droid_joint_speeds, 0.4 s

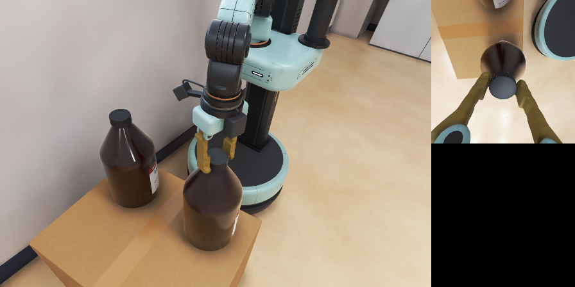R joints -24 57 58 0 65 127, 420 159 607, 0 0 -100, -98 22 0, 45. Torso joints 433. Camera 721 352 975, -61 -40 -68, -60 80 7

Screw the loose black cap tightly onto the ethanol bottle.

[0.00, -0.02, 0.03, 0.00, -0.01, 0.00, 0.34, 0.000]
